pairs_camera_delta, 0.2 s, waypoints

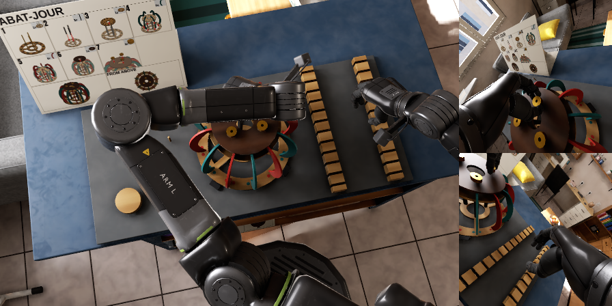R 317 -97 1015, 1 27 96, -52 -82 23, 36, tips 15 22 124, 23 72 125, 6 72 125, -10 40 66, -21 39 60. L 30 -119 1023, 1 23 97, 85 52 -13, 18, tips 15 -30 125, 24 -63 125, 6 -63 126, -10 -42 58, -21 -41 52. Base. Camera 1165, -1 -27 -96

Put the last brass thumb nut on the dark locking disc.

R: position x=+0 y=+0 z=+0 rotation rx=+0.0 ry=+0.1 rz=+0.0 grip=-1 thumb thumb_x=+0 thumb_y=+0 thumb_z=+0 index index_x=+0 index_y=+0 index_z=+1 middle middle_x=+0 middle_y=+1 middle_z=+0 ring ring_x=+0 ring_y=+0 ring_z=+0 little little_x=+0 little_y=+0 little_z=+0 | L: position x=-1 y=+0 z=+0 rotation rx=+0.2 ry=+7.5 rz=+26.9 grip=-15 thumb thumb_x=+1 thumb_y=-6 thumb_z=-2 index index_x=-1 index_y=+3 index_z=-1 middle middle_x=+0 middle_y=+4 middle_z=-1 ring ring_x=+0 ring_y=+0 ring_z=+0 little little_x=+1 little_y=+1 little_z=+1 | base forward=+0 left=+0 turn_left=-0.1
